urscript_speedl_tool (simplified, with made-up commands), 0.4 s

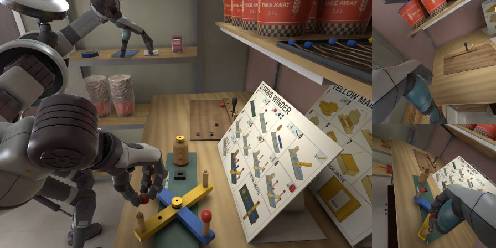R -108 374 372, 1 100 0, 66 -1 75, 12, tips 20 40 153, 34 72 154, 8 75 154. L -249 203 1147, 0 100 0, -91 0 -41, 119, tips 21 14 152, 30 -130 154, 6 -130 154. Camera 1406, -1 47 88, 100 2 0

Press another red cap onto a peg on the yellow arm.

right: speedl(in_tool([-0.024, -0.044, 0.018, 0.00, 0.00, 0.00]), a=5)
right: rq_move(255)
right: set_thumb([0.000, 0.000, 0.000])
right: set_index([0.000, 0.000, 0.000])
right: set_middle([0.000, 0.000, 0.000])
left: speedl(in_tool([0.000, 0.000, 0.000, 0.00, 0.00, 0.00]), a=5)
left: rq_move(0)
left: set_thumb([0.000, 0.000, 0.000])
left: set_index([0.000, 0.000, 0.000])
left: set_middle([0.000, 0.000, 0.000])
